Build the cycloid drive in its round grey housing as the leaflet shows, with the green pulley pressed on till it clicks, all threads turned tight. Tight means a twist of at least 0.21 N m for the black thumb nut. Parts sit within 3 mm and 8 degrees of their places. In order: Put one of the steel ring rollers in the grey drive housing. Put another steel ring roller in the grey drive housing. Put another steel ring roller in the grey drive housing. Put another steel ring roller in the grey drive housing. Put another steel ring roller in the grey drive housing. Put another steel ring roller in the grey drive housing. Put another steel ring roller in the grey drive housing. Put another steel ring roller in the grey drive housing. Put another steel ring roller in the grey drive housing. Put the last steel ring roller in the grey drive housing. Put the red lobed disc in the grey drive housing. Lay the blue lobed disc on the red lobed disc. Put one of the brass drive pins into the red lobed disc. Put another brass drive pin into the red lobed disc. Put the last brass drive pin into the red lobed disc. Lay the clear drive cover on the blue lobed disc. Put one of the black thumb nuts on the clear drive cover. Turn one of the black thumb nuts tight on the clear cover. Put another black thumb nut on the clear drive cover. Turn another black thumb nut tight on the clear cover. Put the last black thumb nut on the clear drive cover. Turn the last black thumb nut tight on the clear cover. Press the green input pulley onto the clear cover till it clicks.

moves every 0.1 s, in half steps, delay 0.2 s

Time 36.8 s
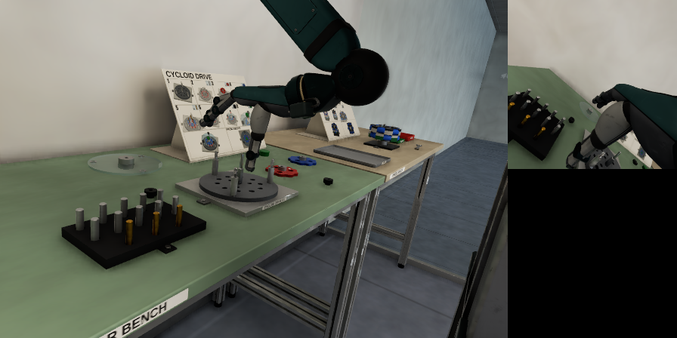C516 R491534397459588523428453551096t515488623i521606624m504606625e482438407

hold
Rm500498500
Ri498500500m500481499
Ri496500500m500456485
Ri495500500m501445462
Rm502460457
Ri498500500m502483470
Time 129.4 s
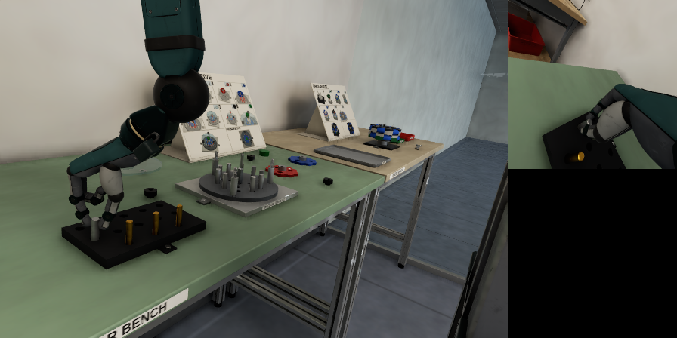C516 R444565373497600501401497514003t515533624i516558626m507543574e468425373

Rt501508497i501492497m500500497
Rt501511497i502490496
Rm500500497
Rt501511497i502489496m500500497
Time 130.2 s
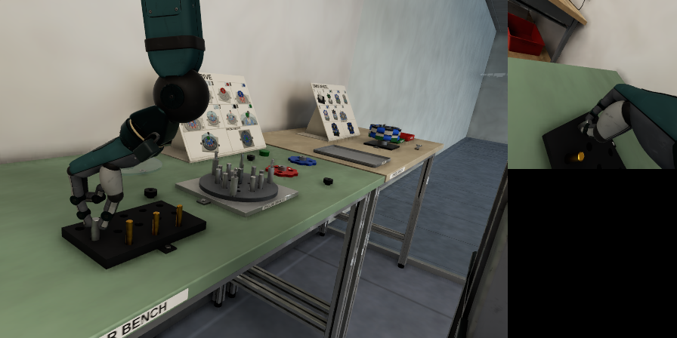C516 R444565373497600501401497514001t515534624i517556626m507543569e468425373

R502478500
R508464515500504500500m500500497
R523458541500512500500
R535462567500520500500
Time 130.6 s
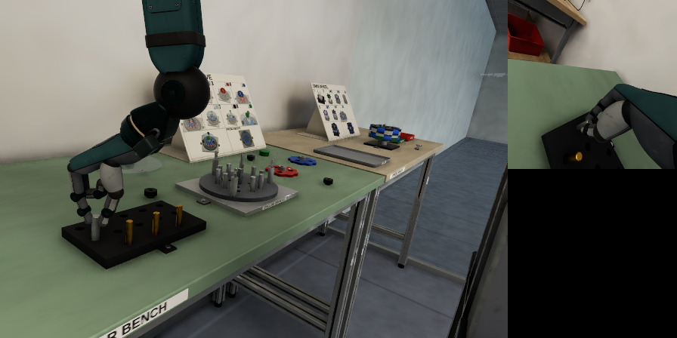C516 R444563373497600501401496514001t515534624i517556626m507543566e468423373

R543470583500524500500m500501499
R546476591500526500500
R550480594500528500500
R552480594500530500500
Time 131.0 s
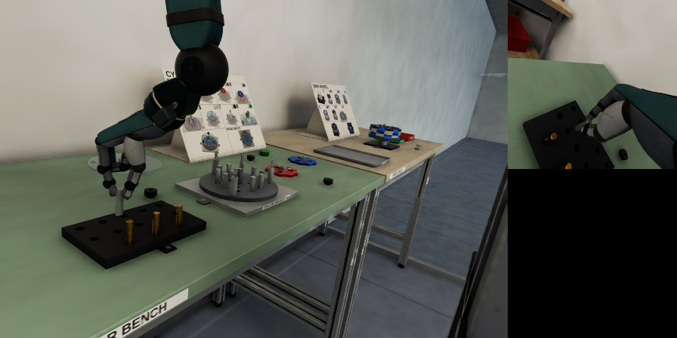C516 R451555385496600501404496527001t515534624i517556626m507544564e471416384

R552480594500530500500
R552480594500528498500
R554480594502528498500
R556482593502528500500
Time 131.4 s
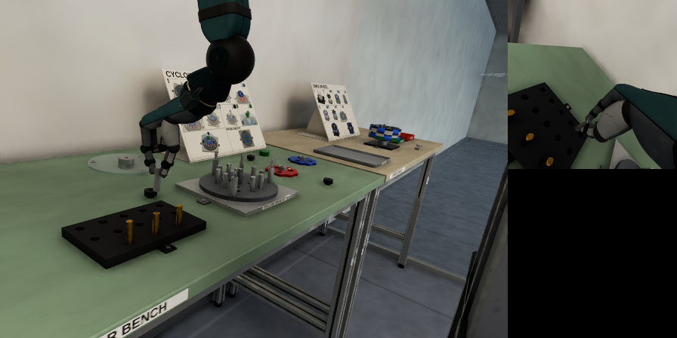C516 R461550405496600501412496547001t515534624i517556626m507544563e478412400

R558484593500530500500
R560484591500530500500
R562486589500528498500
R570494578500526498500
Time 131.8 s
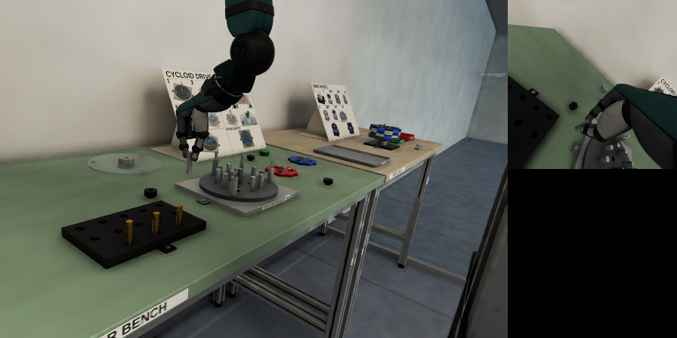C516 R472546424497600502424496565001t515534624i517556626m507544563e489407415

R579508559502526500500
R578532533502522500500
R567558511500516500500
R547564498500510498500
